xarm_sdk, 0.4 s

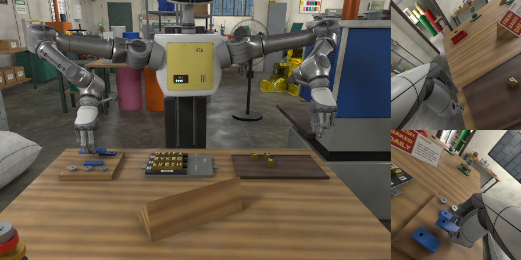R 480 -398 64, 2 -1 -100, 99 -14 2, 19, tips 15 32 134, 26 67 135, 7 67 135, -11 45 61. L 604 371 132, 0 0 -100, -100 9 0, 14, tips 15 -29 134, 16 -73 136, 7 -47 80, -11 -43 71. Base. Camera 1478 -184 478, -93 14 -34, 15 99 0
right.set_servo_cartesian([480.5, -398.1, 63.6, 178.6, 0.2, 81.7])
right.set_gripper_position(157)
right.move_thumb(15.5, 31.9, 134.2)
right.move_index(25.9, 67.0, 135.1)
right.move_middle(7.0, 67.4, 135.3)
right.move_ring(-11.0, 45.4, 61.3)
left.set_servo_cartesian([603.8, 371.0, 132.5, -179.8, -0.2, -95.2])
left.set_gripper_position(115)
left.move_thumb(15.1, -29.4, 134.2)
left.move_index(16.2, -72.6, 135.9)
left.move_middle(7.0, -46.6, 80.1)
left.move_ring(-10.5, -43.5, 71.4)
base.move(0.0, 0.0, 0.0)

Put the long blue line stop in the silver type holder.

right.set_servo_cartesian([491.5, -345.3, 75.6, 178.7, 0.2, 81.7])
right.set_gripper_position(37)
right.move_thumb(16.5, 47.9, 129.2)
right.move_index(24.7, 59.6, 132.7)
right.move_middle(6.6, 60.4, 132.3)
right.move_ring(-11.0, 46.1, 60.0)
left.set_servo_cartesian([603.8, 371.2, 132.3, -179.8, -0.2, -95.2])
left.move_thumb(14.9, -29.5, 134.2)
left.move_index(16.0, -72.4, 135.9)
left.move_middle(6.9, -46.6, 80.2)
left.move_ring(-10.5, -43.5, 71.5)
